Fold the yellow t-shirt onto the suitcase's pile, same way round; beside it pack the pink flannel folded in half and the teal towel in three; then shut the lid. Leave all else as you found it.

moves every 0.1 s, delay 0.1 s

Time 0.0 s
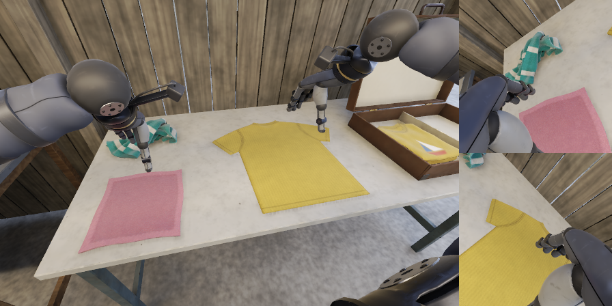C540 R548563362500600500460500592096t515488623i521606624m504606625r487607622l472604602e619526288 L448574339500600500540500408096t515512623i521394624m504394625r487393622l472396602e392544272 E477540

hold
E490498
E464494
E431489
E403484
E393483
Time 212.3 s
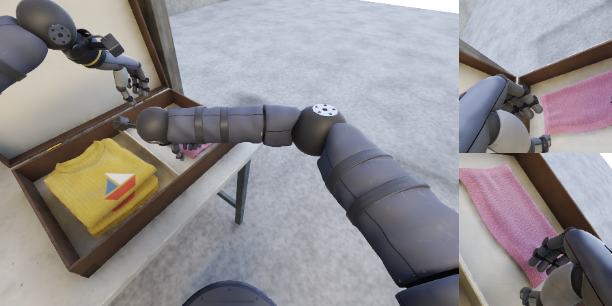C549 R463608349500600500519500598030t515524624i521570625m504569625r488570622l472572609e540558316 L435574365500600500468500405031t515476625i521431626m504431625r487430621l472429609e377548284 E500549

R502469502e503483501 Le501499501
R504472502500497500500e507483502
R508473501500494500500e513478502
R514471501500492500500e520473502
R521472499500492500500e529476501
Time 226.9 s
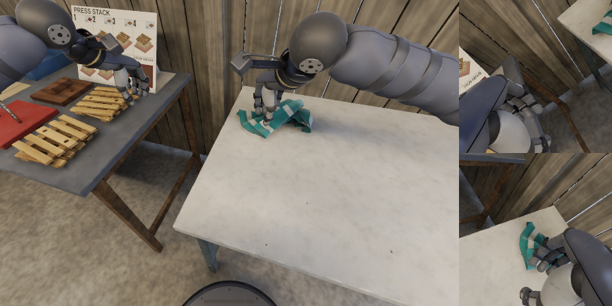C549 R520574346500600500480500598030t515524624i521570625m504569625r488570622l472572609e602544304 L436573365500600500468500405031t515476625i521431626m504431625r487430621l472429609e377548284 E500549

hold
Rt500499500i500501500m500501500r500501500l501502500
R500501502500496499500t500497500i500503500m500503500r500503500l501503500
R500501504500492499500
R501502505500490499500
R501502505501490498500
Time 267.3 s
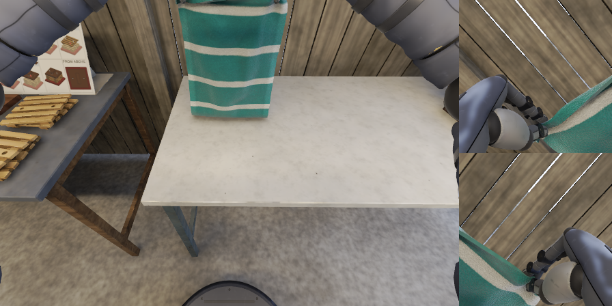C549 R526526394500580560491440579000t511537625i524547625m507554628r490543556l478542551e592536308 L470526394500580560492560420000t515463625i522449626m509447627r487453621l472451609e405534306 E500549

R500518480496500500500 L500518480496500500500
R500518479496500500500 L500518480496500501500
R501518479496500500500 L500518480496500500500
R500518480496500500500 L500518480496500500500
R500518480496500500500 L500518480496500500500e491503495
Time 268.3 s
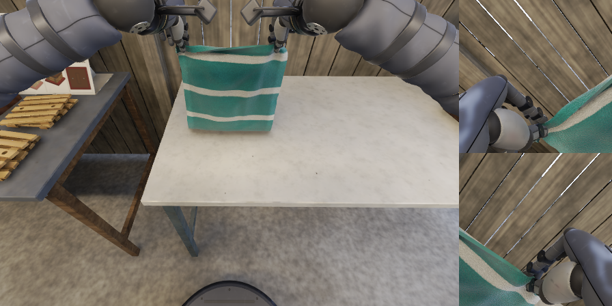C549 R526546372499587549491451587000t511537625i524547625m507554628r490543556l478542551e602543304 L470546372500587549492549413000t515463625i522449626m509447627r487453621l472451609e395541301 E500549

R500516483496500499500 L500516483496500501500
R500517483496500499500e507502496 L500516483496500501500
R500516483496500500500 L500516484497500500500
R501514484497500500500 L500516484497500500500
R500514485497500500500 L500515485497500500500
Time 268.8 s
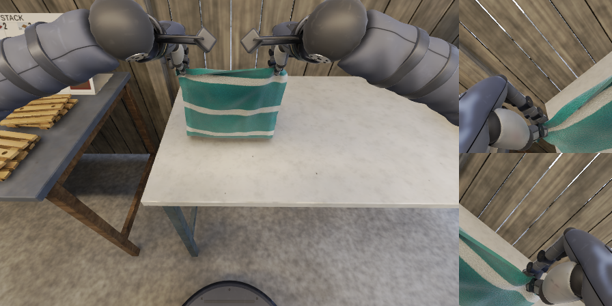C549 R526555363500590544490456590000t510537625i524547625m507554628r490543556l478542551e605546302 L470555362500590544492544410000t515463625i522449626m509447627r487453621l472451609e392544299 E500549

R500514486497500500500 L500514486497500500500
R500514487497500500500 L500513487497500500500
R500513487497500500500 L500512487497500500500
R500511488497500500500 L500512488497500500500
R500511489497500500500 L500511489497500500500e498500498
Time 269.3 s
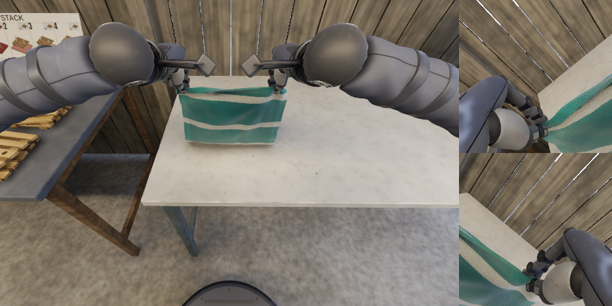C549 R526562356500592540490461591000t510537625i524547625m507554628r490543556l478542551e606548301 L470562355500592540492540409000t515463625i522449626m509447627r487453621l472451609e391547298 E500549

R500510490 L500510490
R500506494 L500505494499500500500
R500501498499500500500
L500500500
hold
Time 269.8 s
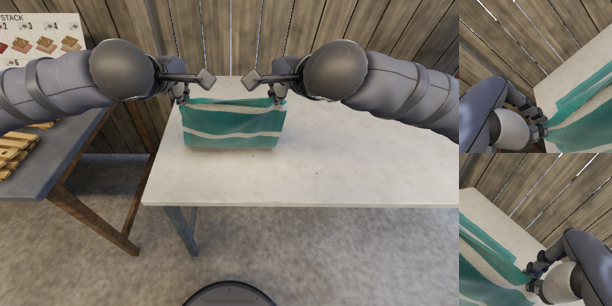C549 R526565352500593537490463592000t510537625i524547625m507554628r490543556l478542551e607549300 L470565352500593538492537408000t515463625i522449626m509447627r487453621l472451609e390547298 E500549

hold
hold
hold
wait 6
R500502496 L500503496499500500500
R500505493499500500500 L500506493498500500500
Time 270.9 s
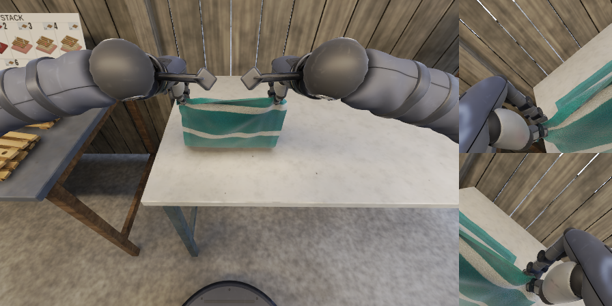C549 R526565352500593537490463592000t510537625i524547625m507554628r490543556l478542551e607549300 L471565351500593537492537407000t515463625i522449626m509447627r487453621l472451609e390547298 E500549

R501508491498500500500 L500508491498500500500
R501509491497500500500 L500508490498500500500
R500509490 L500509490498500501500
R500510490498500500500e502500498 L500510491497500501500
R500511491497500500500 L500511491497500500500
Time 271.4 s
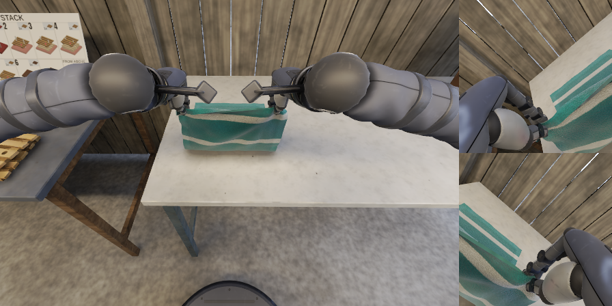C549 R526570347500594534491467594000t510537625i524547625m507554628r490543556l478542551e608551300 L470570346499594533492533406000t515463625i522449626m509447627r487453621l472451609e389548297 E500549

R500511491497500500500 L500511491497500500500
R500512491497500500500 L500512491497500500500
R500514492497500499500 L500514492497500500500
R500515493497500499500 L500514493497500500500
R500515493496500500500 L500515493497500500500e498504499
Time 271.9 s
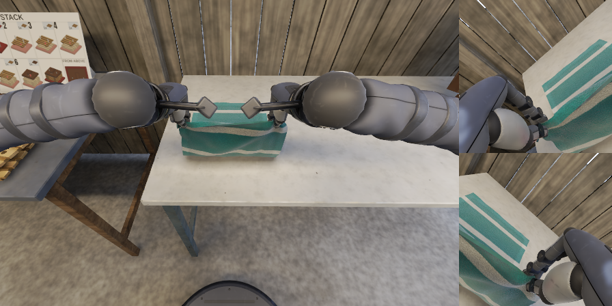C549 R526577342500596529490472595000t510537625i524547625m507554628r490543556l478542551e608553299 L471577341500596528492528404000t515463625i522449626m509447627r487453621l472451609e389551297 E500549

R500517493495500500500 L499518494496500500500e497503498
R500519494495500500500 L500520494495500500500
R500520495495500500500 L500520495495500500500
R500519497495500500500 L500519496495500500500
R500515499495500500500 L500515499494500500500
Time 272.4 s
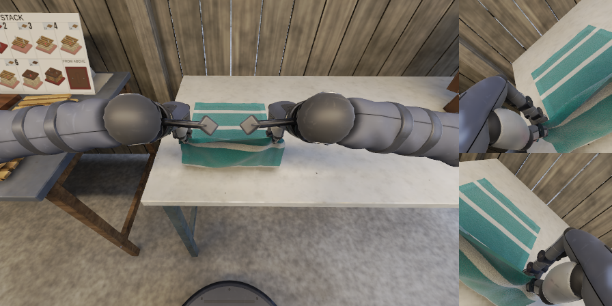C549 R526588339500598519490481598000t510537625i524547625m507553628r490543556l478542551e609558299 L471588338500598519492519402000t515463625i522449626m509447627r487453621l472451609e388555296 E500549

R500510503494500500500 L500510503494500500500
R500506511494500500500 L500506511494500500500
R500504519494500500500 L500504519493500500500
R500504524493500500500 L500503524493500500500
R500504525493500500500e495497505 L500503525494500500500
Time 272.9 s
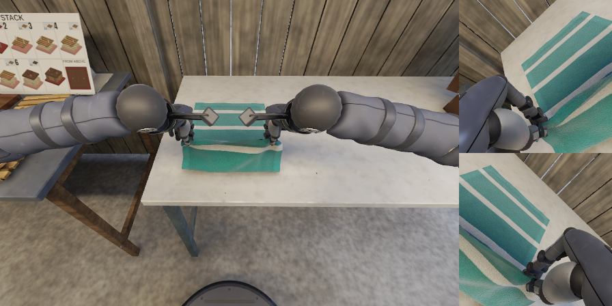C549 R526591345500600508490492599000t510537625i524547625m507553628r490543556l478542551e607559300 L471591345500600508492507401000t515463625i522449626m509447627r487453621l472451609e390556298 E500549

R501505523494500500500 L500505523494500500500
R500505520494500500500 L499506521494500500500
R500507519495500500500 L500507519495500500500
R500509519495500500500 L500509518495500500500
R500510517495500500500 L500511517495500500500
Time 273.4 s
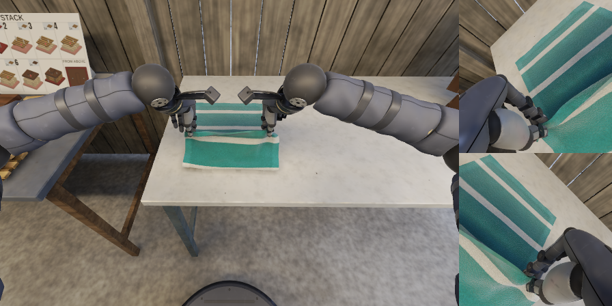C549 R526595357501600495490505599000t510537625i524547625m507553628r490543556l478542551e603559303 L471596357500600495492495400000t515463625i522449626m509447627r487453621l472451609e394557301 E500549

R500511516495500500500 L499511517495500500500e507499505
R500511515495500500500 L500511516495500500500e507499505
R500511515495500500500 L500511515496500500500e508504505
R500512513496500500500 L500512513496500500500e507506504
R500512511497500500500 L500511511496500500500
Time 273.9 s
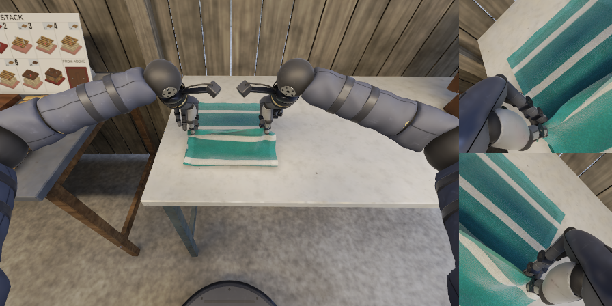C549 R526601364501599487490513599000t510537625i524547625m507553627r490543556l478542551e598561306 L470602364500599487492487401000t515463625i522449626m509447627r487453621l472451609e399559304 E500549

R501511510497500500500 L500511510497500500500
R500511509497500500500 L500511509498500500500
R500512508 L500512508498500500500
R500512508498500500500 L499512507498500500500
R500512507 L500512507498500500500
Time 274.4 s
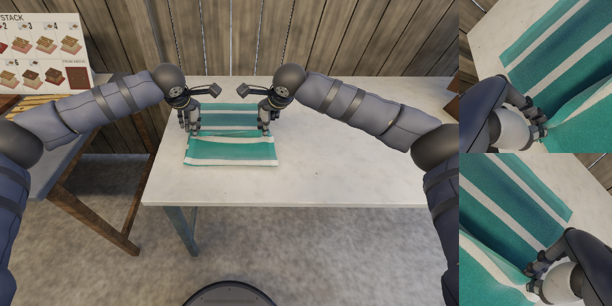C549 R526608369501598481490519598000t510537625i524547625m507553627r490543556l478542551e595564308 L470608369500598482492482402000t515463625i522449626m509447627r487453621l472451609e402561306 E500549

R500511506498500500500 L500511506498500500500
R501511505 L500511505498500500500
R500510504499501500500 L500510504
R500506502 L500506502
hold
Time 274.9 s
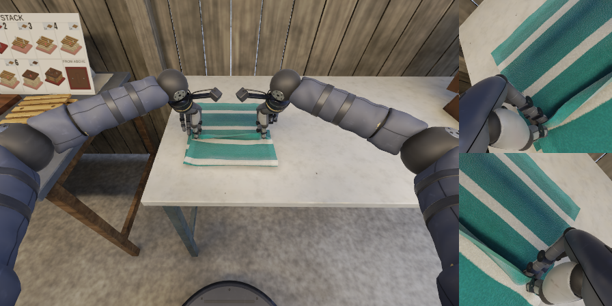C549 R526613371501598479491521597000t510537625i524547625m507553627r490543556l478542551e592566308 L470613371500598479492480402000t515463625i522449626m509447627r487453621l472451609e404564307 E500549

hold
hold
hold
R500500504 L498501504
R501501507 L496501508
R501501509 L495501509499500500500
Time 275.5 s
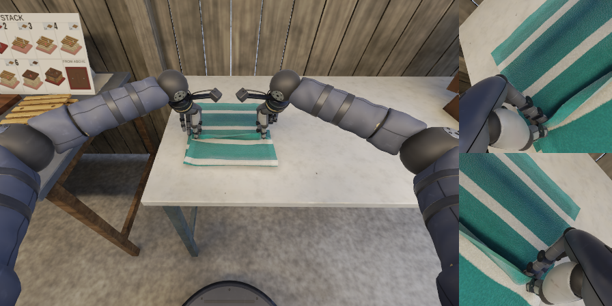C549 R526613373501598480491520597000t510537625i524547625m507553627r490543556l478542551e592566309 L470613373500598480492480402000t515463625i522449626m509447627r487453621l472451609e405564307 E500549

R502501509 L495501508
hold
L498500502
R501500500
hold
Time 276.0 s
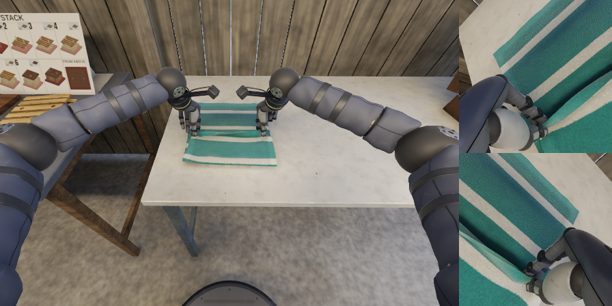C549 R526613375501598480491520597000t510537625i524547625m507553627r490543556l478542551e590566309 L469613375500598479492479403000t515463625i522449626m509447627r487453621l472451609e406564307 E500549

Ri493481490m497476485 Lt506456475i496525487
R501500501501500500500t508532485i497491495m498486490r500499502l500499501 L498501501502500500500t504468485i498515493m496508495r499493501l499494501
R501501502503500500500t505505497i501512502m499505497r500498505l501499503 L498501502504500500500t501495496i499495499m496494498r499486501l498485501
R501501503504500500500t505485500i500520501m500517498r500496507l501498507e503498499 L498501503504500500500t499515499i498481500m497484499r500476501l500477500
R501501504504499500500t505480500i498524500m500519499r500498508l500499505 L500501503504500500500t498520499i494482499m498485498r500483500l501480499
R500500505504500501500t503478501i498520499m500516500 L501501504504500500500t499521500i497480498m498484499r501491499
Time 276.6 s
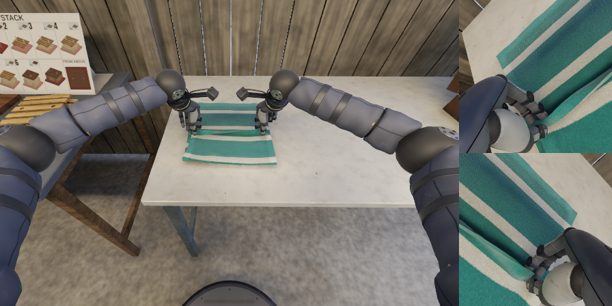C549 R526614377501599484491516598014t514533624i525561626m506563625r490540562l479540556e592566309 L468614376500599484492484402015t515467624i523438626m505437625r487435623l471433610e404565307 E500549

R500502504503500500500t500491500i499510500m500507500l500500502 L500501505504500500500t500509500i499491499m499492500r501494499l501494499
R500501505504500500500t500499500i500502500m500501500 L500501506503500500500t500501500i500496500m500497500
R500501506504500500500r500500501 L500501506503500500500i500501501
R500501507503500500500l500500501 L500501507503500500500m500501500
R500501508503500500500 L500501508504500500500
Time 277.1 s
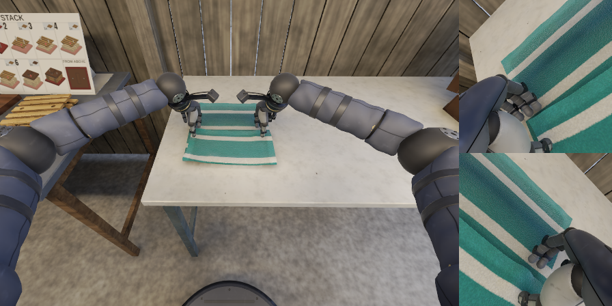C549 R526614380500600491490509599039t515520625i524574625m506574625r490540566l478540558e591567309 L468614379500600490492490401039t515480624i521426625m504426625r488426622l472424609e405565307 E500549

R500501509503500500500 L500501509504500500500
R500501510503500500500l501499501 L500501509503500500500e502496502
R500500511503500500500 L500500511503500500500e504497503
R500500511504500500500 L500499512503500500500
R499500512504500500500 L500501512503500500500
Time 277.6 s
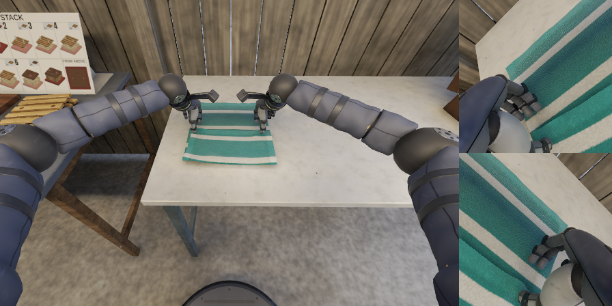C549 R526614385500600496490504599039t516520625i524573625m506574625r490540566l479539560e590567309 L468614385500600496492496400038t515480624i521427625m504427625r488426622l472424609e406565308 E500549

R500500513503500500500 L500500513503500500500
R500495512 L500494512502500500500
R500488512 L500488511
R499484513 L500484513
R500483516 L501483516
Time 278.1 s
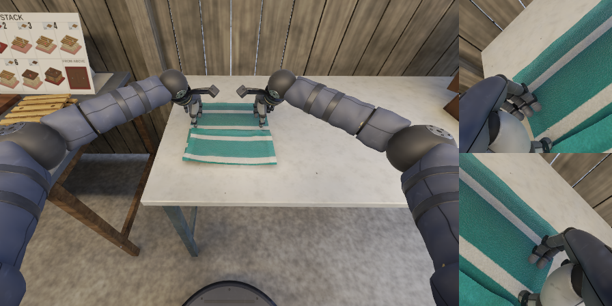C549 R526611392500600500490501600039t516520625i524573625m506574625r490540566l479539560e586565311 L468612392500600499492499400038t515480624i521427625m504427625r488426622l472424609e410563310 E500549

R500485519 L500484519
R500486520 L500487520
R500489518e486488506 L500489519
R500492516e486492505 L500491516
R500495510e491495503 L500495509
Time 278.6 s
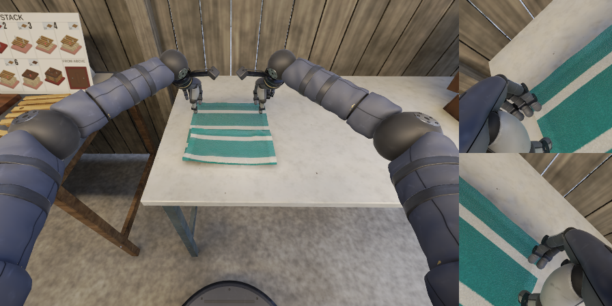C549 R526604402500600499490501600039t516520625i524573625m506574625r490540566l479539560e578560315 L468604402500600499492499400038t515480624i521427625m504427625r488426622l472424609e418560313 E500549

Re497498501
L500500500
hold
B501500500
B509500500
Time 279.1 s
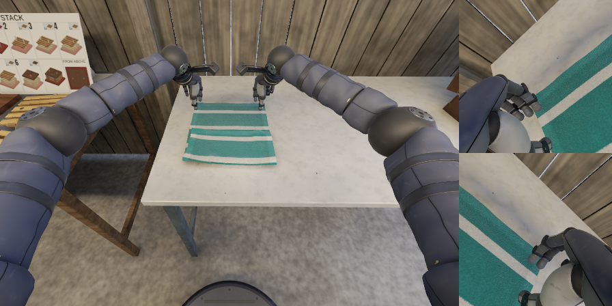C549 R526603404500600500490500600039t516520625i524573625m506574625r490540566l479539560e577560315 L468603403500600500492500400038t515480624i521427625m504427625r488426622l472424609e419560314 E500549

B522500500
B532500496
B530499491
B518499490
hold
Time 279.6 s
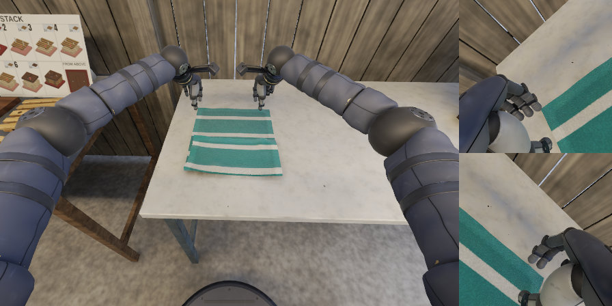C549 R526605403500600499490501600039t516520625i524573625m506574625r490540566l479539560e577560312 L468605402500600499492499400038t515480624i521427625m504427625r488426622l472424609e419560310 E500549

hold
hold
hold
hold
hold
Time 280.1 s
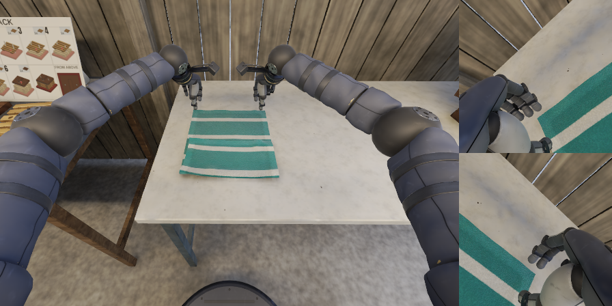C548 R526602404500600501490499600039t516520625i524573625m506574625r490540566l479539560e577560317 L468602404500600501492501400038t515480624i521427625m504427625r488426622l472424609e419560315 E500549

hold
hold
hold
R502503501 L500503502 B500500500
R504510506499501501500 L499510507499499499500
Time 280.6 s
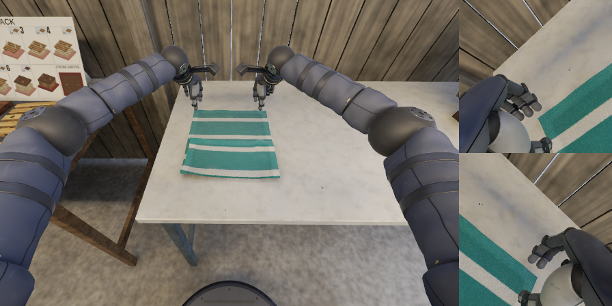C549 R526603404500600500490500600039t516520625i524573625m506574625r490540566l479539560e577561316 L468603404500600500492500400038t515480624i521427625m504427625r488426622l472424609e420560314 E500549

R505513507 L499512509
R505511506500501501500 L498511509500499499500
R505511506500502502500 L499511508500498499500
R505512507 L499512509500498498500
R504512506500501501500 L499511509
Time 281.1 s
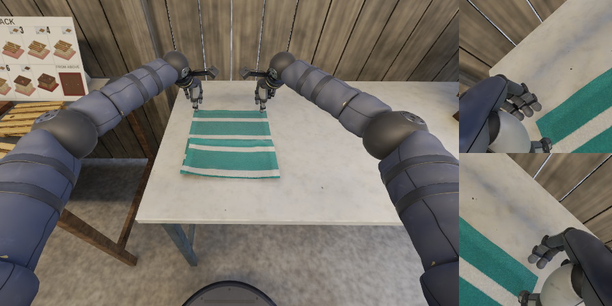C549 R529610408497600499493501600039t516520625i524573625m506574625r490540566l479539560e574564315 L467610409503600499495499400038t515480624i521427625m504427625r488426622l472424609e425563315 E500549

R504509505500501501500 L499509507500499499500
R502504503 L500505503
hold
R500500499
hold
